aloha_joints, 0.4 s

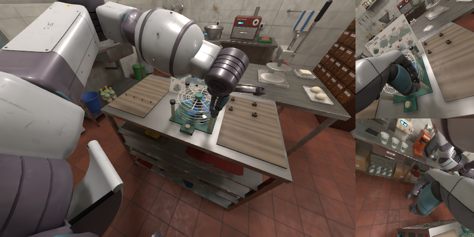R joints 167 53 -137 89 -46 115 32, 620 -439 284, 0 0 -100, -100 9 0, 36, tips 21 30 153, 30 86 155, 6 86 155. L joints 149 55 -117 134 63 -88 109, 617 222 146, -1 2 -100, -87 -49 0, 20, tips 21 -37 153, 30 -79 154, 6 -77 154. Torso joints 363. Base. Head 45 45. Camera 215 58 496, 50 50 -70, 71 -71 0
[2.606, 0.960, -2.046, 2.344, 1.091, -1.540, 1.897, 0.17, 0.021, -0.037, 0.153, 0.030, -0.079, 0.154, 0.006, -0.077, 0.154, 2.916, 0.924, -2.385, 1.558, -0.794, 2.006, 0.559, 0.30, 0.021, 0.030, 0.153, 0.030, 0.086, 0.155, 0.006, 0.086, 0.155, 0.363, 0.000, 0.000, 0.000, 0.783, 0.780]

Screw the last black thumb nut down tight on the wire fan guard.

[2.595, 1.181, -2.033, 2.340, 1.099, -1.084, 1.107, 0.05, 0.022, -0.055, 0.149, 0.030, -0.068, 0.151, 0.006, -0.073, 0.153, 2.916, 0.922, -2.386, 1.557, -0.795, 2.007, 0.559, 0.30, 0.021, 0.030, 0.153, 0.030, 0.086, 0.155, 0.006, 0.086, 0.155, 0.363, 0.000, 0.000, 0.000, 0.781, 0.780]
